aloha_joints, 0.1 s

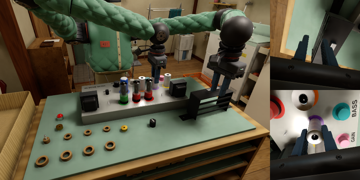R joints 120 13 -111 106 -65 70 -7, 644 142 109, 0 0 -100, -100 0 0, 30. L joints 108 45 -101 87 102 -92 -39, 875 298 156, 1 0 -100, -98 -18 -1, 28. Torso joints 489. Base. Camera 1303 -129 470, -83 22 -51, 25 97 0
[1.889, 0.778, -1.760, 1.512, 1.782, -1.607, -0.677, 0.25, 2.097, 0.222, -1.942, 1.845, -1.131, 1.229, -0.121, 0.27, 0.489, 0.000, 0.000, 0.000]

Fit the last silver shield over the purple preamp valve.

[1.887, 0.777, -1.760, 1.507, 1.783, -1.607, -0.680, 0.25, 2.083, 0.218, -1.953, 1.847, -1.146, 1.216, -0.116, 0.14, 0.488, 0.000, 0.000, 0.000]
